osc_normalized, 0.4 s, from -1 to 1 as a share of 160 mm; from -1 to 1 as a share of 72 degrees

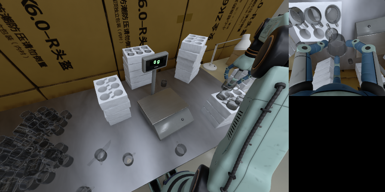R 299 -455 1124, 0 0 -100, 57 82 0, 53, tips 0 -34 146, 30 17 146, -30 18 146. Base. Head -22 47. Camera 48 179 1506, 63 -26 -73, -38 -93 0

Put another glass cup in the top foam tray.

[0.000, 0.000, 0.000, 0.000, 0.000, 0.000, 0.46, 0.000, 0.000, 0.000, 0.000, 0.000, 0.000, 0.000, 0.000, 0.000, -0.005, -0.352, 0.001, 0.000, 0.000]
